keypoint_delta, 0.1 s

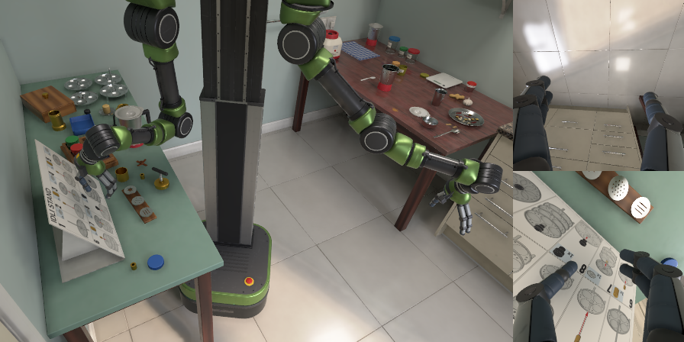R -475 841 828, 0 100 1, 98 0 -21, 60, tips 0 -39 145, 12 38 147, -12 38 147. L 741 885 820, 13 99 -7, -37 11 92, 126, tips 0 75 145, 12 -74 147, -12 -74 147. Base. Camera 1012, 4 66 75, 100 -6 0

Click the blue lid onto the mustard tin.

R547514452495501480508500516t500500500i500501500m500501500 L500500500 B500500500
